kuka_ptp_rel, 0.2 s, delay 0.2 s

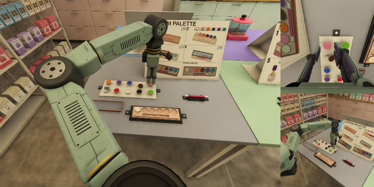R joints -49 103 80 97 76 98 40, 736 -13 61, 0 0 -100, -100 0 0, 40. Torso joints 563. Camera 236 6 473, 68 5 -73, 7 -100 0

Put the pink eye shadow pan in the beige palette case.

PTP_REL {A1 -0.03, A2 -0.42, A3 0.54, A4 0.22, A5 0.48, A6 -0.49, A7 -0.02}
